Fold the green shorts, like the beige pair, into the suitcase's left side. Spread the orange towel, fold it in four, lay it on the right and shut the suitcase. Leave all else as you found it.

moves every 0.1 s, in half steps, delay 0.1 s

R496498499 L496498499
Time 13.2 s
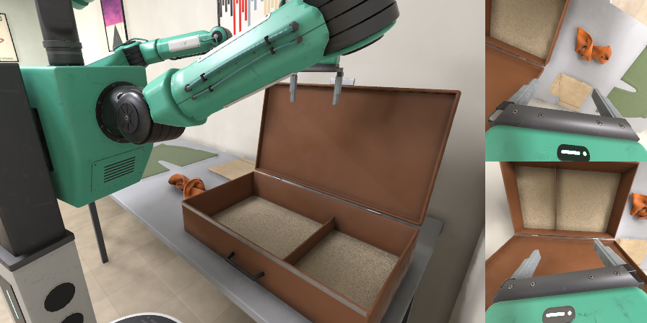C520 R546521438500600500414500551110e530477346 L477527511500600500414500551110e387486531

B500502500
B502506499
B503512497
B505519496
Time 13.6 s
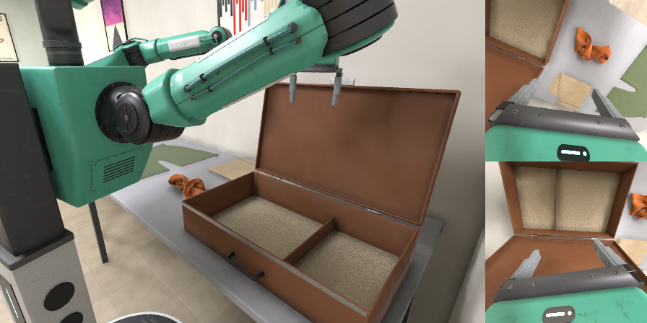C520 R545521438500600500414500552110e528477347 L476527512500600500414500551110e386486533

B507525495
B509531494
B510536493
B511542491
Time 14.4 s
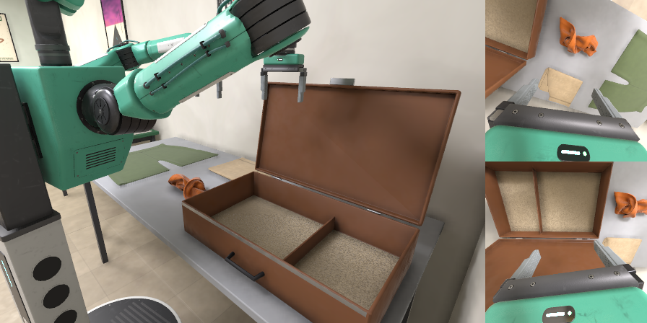C520 R524521455500600500417500555110e506477363 L458527531500600500417500555110e371486554

B517563487
B518566487
B519568486
B519569486
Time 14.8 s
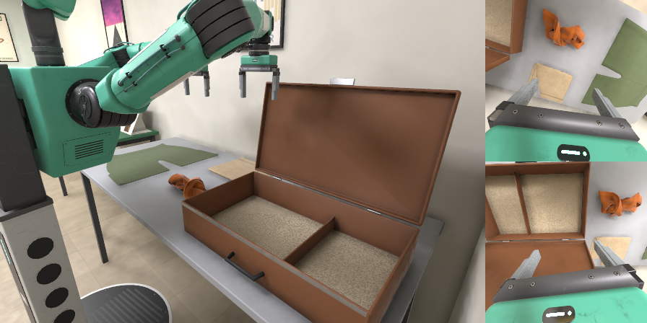C520 R506521471500600500419500559110e485477379 L444527549500600500419500558110e358486574

B519571486
B519571486
B520571486
B520572486
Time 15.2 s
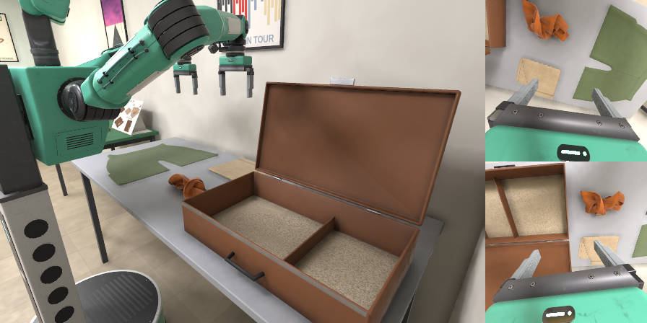C520 R485521491500600500422500562110e457477402 L426527572500600500422500562110e340486604

B519570486
B519568486
B519567486
B517564487
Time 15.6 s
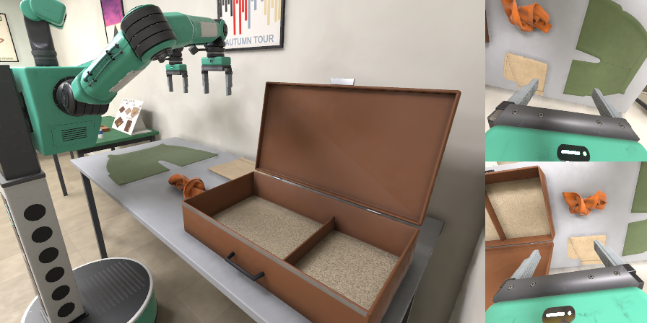C520 R470521507500600500424500565110e441477417 L414527591500600500424500565110e330486623

B516561488
B516557488
B515554489
B513549490
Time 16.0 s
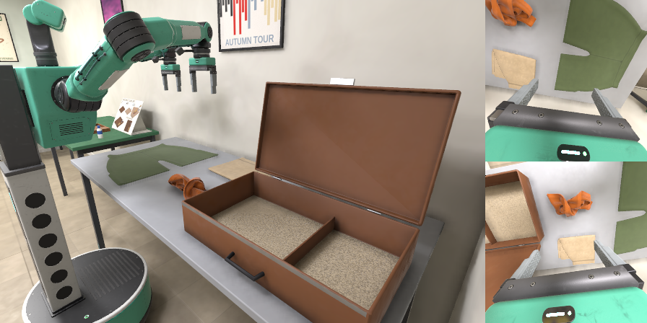C520 R455521523500600500427500568110e422478435 L402527609500600500427500568110e320486645

B512544491
B511539492
B509533493
B507528494
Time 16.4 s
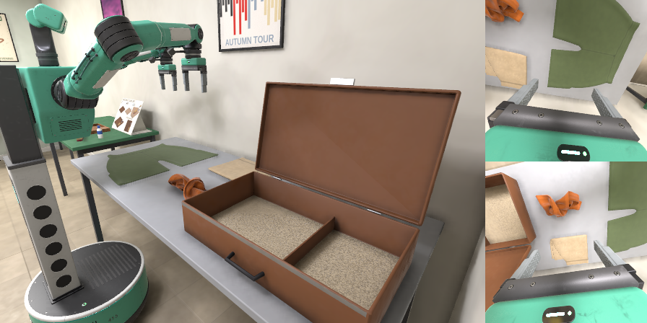C520 R444521536500600500429500570110e407478451 L394527623500600500428500570110e312486664

B506522496
B504516497
B502510498
hold
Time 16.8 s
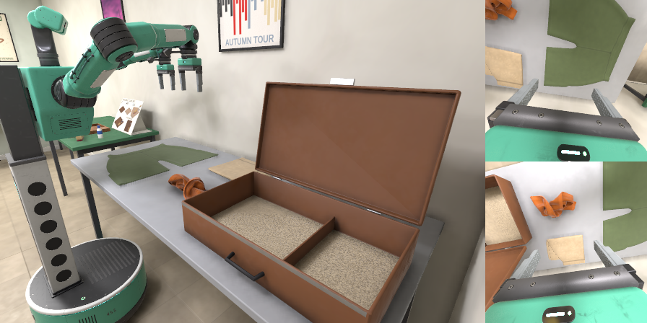C520 R440521541500600500429500571110e402478456 L391527629500600500429500571110e309486670

hold
hold
hold
hold
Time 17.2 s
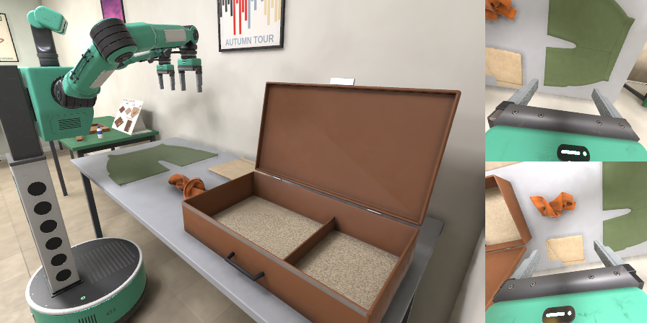C520 R441521541500600500429500571110e402478456 L391527628500600500429500571110e309486670

hold
hold
hold
hold
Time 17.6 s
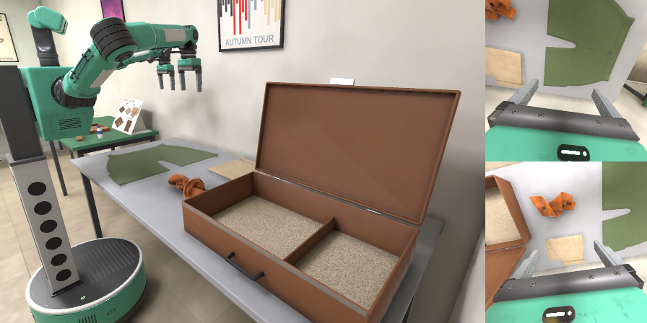C520 R440521541500600500429500571110e402477456 L391527629500600500429500571110e309486670

hold
R498500498502504500500 L496498501
R504502491502508500500
R510508484504514501500
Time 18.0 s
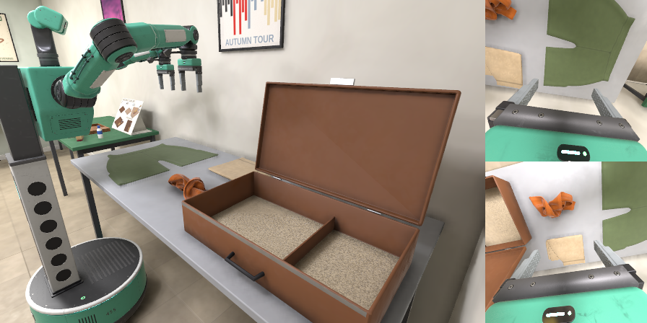C520 R441521541500600501431499572110e402478456 L391527629500600500429500571110e309486670

R515514479507518504500e499520485
R520520474509524506500e498526481
R523524470509528506500e498532479
R525532469510532508500e501546476
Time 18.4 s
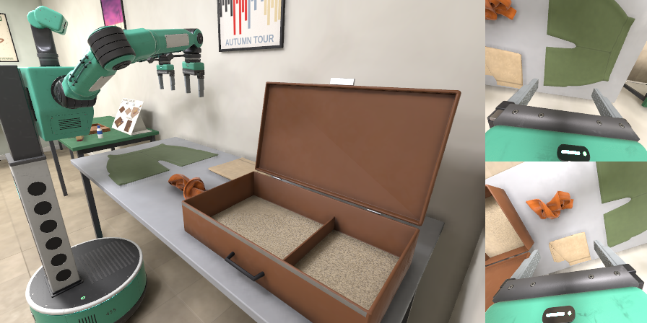C520 R446526535497600507445492583110e402485450 L391527629500600500429500571110e309486670

R527542469512536511500e503556476
R529552471512538513500e505562478
R528560475511540515500e506566483
R524568483511540517500e509574488
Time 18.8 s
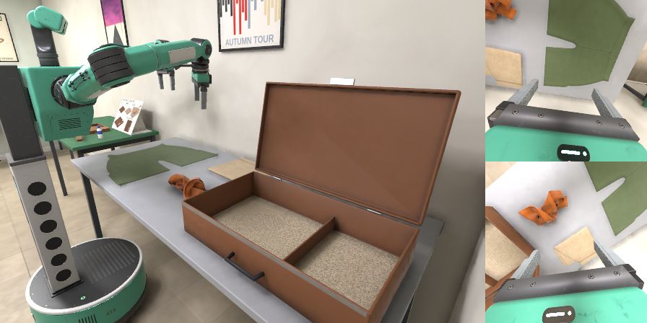C520 R453537529491598518472480594110e402499445 L391527629500600500429500571110e309486670

R522578492512540519500e510582492
R519586506511540523500e518586504
R514592521507540524500
R508598539505538526500e527598526 Le505502497
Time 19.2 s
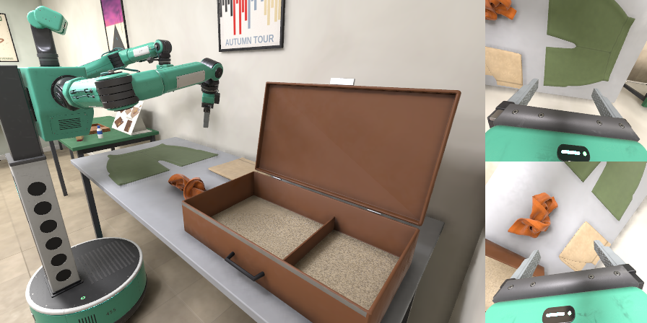C520 R458553529483594529501470595110e404512444 L391526629500600500429500571110e309486670

R502600556504534528500e531598539
R497594579502532527500e535596555
R490592596499528526500e540590570
R483584609495524525500e542578582
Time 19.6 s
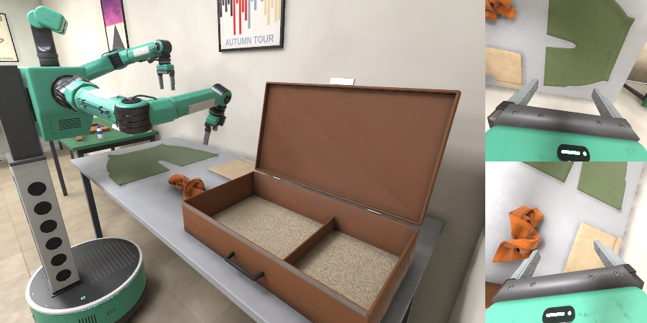C520 R459576545471588537533473590110e412536456 L391527629500600500429500571110e309486670

R477574620491520523500e544562593
R471562625488518518500e542550601
R467552628485514515500e541534607
R462542629483512511500e539522615
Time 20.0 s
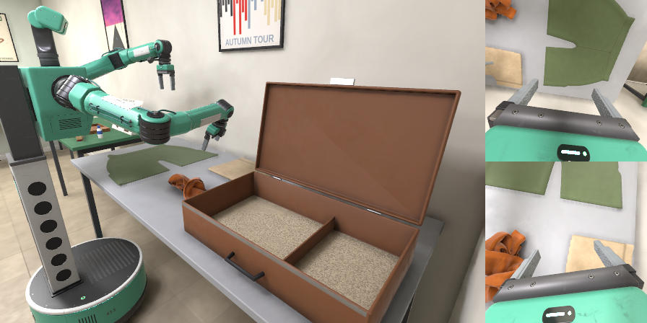C520 R453592572462586534549488587110e421547477 L391527629500600500429500571110e309486670

R462530629481510504500e535508616
R461520625480510500500e532496619
R463510617478510495500e526482616
R467502607479508492500e521472615
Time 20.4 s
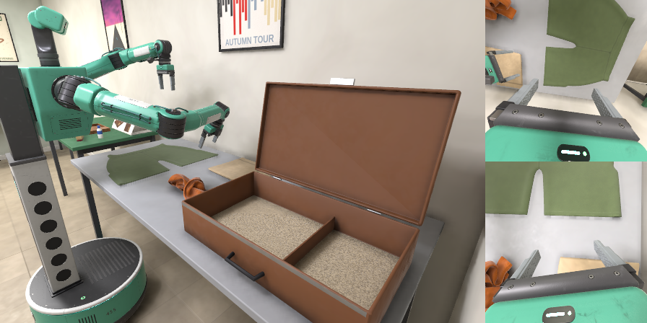C520 R446597599462590523555502583110e428546501 L391527629500600500429500571110e309486670

R471494596480508488500e516462610
R475488589481510484500e510454604
R481484578482510480500e504454597
R488480567484508478500e498456585
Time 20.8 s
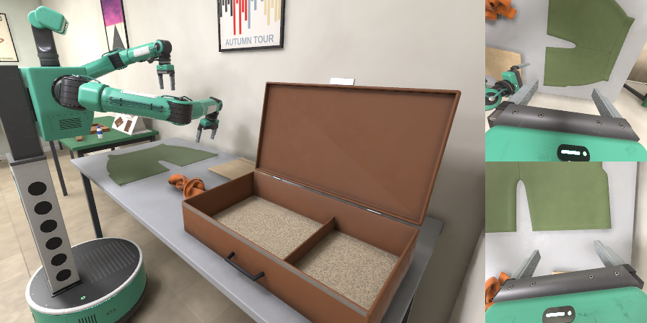C520 R441596618474596511561508579110e430536523 L391527629500600500429500571110e309486670

R492478558486508479500e495454581
R497476551488508479500e492450574
R499474545492508480500e491454561
R500474537494508482500e489462551
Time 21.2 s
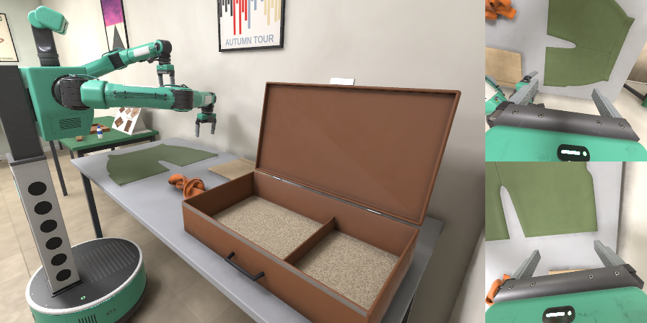C520 R441592629487599504566506575110e430528534 L391527629500600500429500571110e309486670

R500476527493508484500e489468543
R502480521495506487500e490474537
R501486515498504489500e494484527
R500488510499502494500
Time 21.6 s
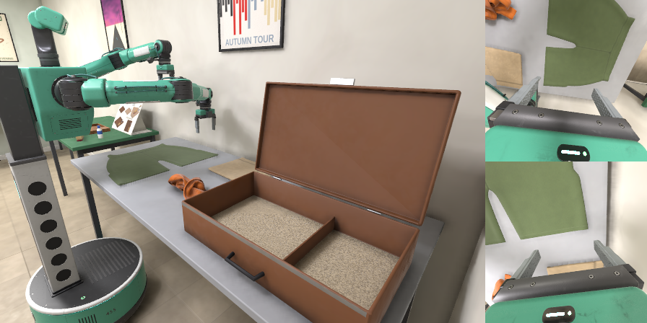C520 R442588635498600500571501571110e428520544 L391527629500600500429500571110e309486670

hold
hold
hold
hold
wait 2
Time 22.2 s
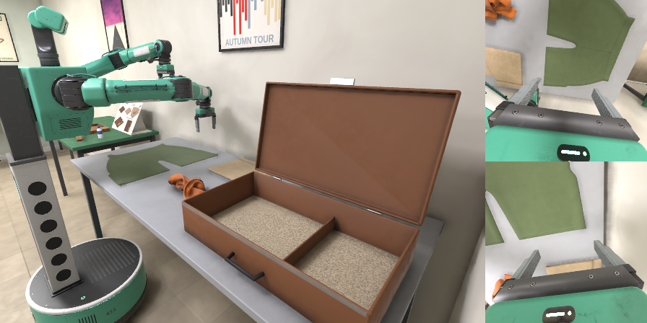C520 R442587635499600500571500571110e427519544 L391527629500600500429500571110e309486670

R494496499
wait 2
R496496499
hold
L496498501
R498500502 L490502510500494500500
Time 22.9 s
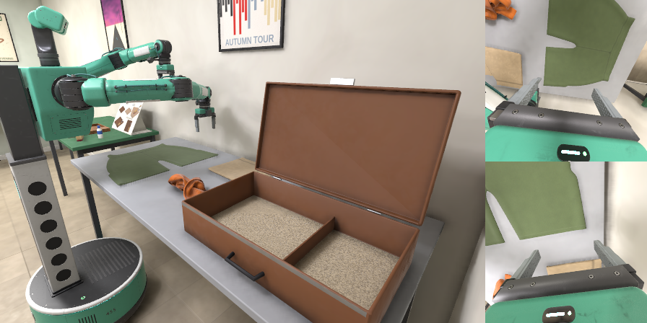C520 R441587635499600500571500571110e427519544 L391527629500600500429500571110e309486670

R501504504500500498495 L483508523500488500496
R503508507 L475514540500482500500
R504510509500500500494 L471520551500478500495
R506514509 L465526558500472500500
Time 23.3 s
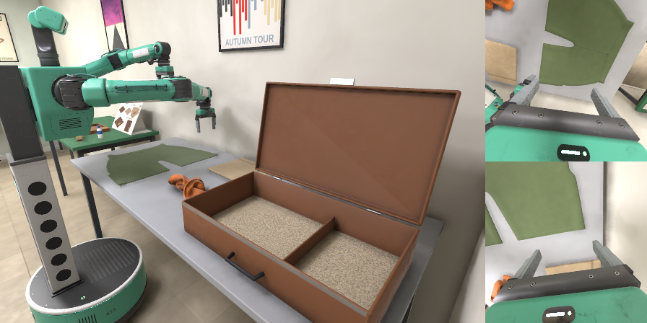C520 R442588636500600500571500571101e427520545 L388529635500600500422500563102e306487674

R506516509500500500496 L463530560500470500497
R506516509 L465534560500470500500
R507514508500500500496 L465536558500468500496
R507516508 L465538558500468500500
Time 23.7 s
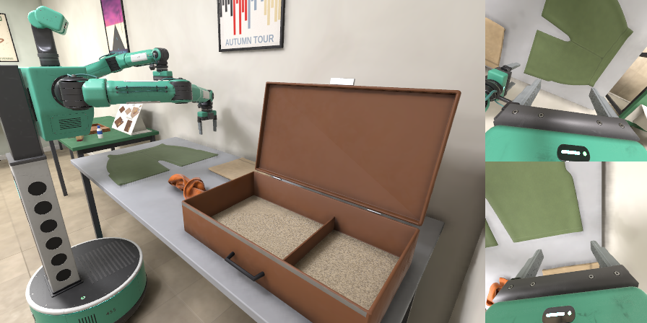C520 R445592639499600500571500571093e426522549 L380538649500600500409500541095e294491684

R507516508500500498496 L468540556500468500497
R507516508 L468544555500470500500e462520527
R507516508500500500496 L468544553502470500497e464518523
R505516507 L471544549502468498500e467520522
